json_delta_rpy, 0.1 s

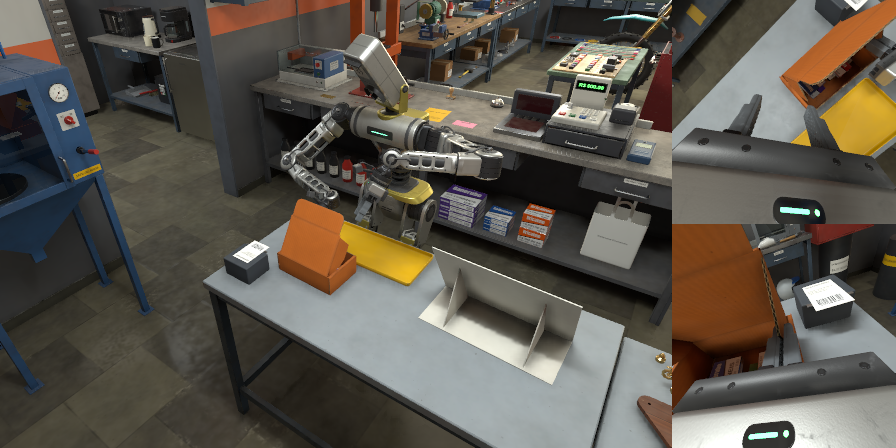R 507 -89 916, 97 -1 -25, -2 -100 -3, 2. L 476 177 1088, 50 -24 -83, -74 -61 -27, 60. Base. Camera 1460 919 1883, -63 -54 -56, -64 77 -3

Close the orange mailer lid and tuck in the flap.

{"right": {"grip": 0.00}, "left": {"position": {"x": 6.1, "y": -9.7, "z": 1.1}, "rotation": {"roll": 1.8, "pitch": 2.2, "yaw": -2.6}}}
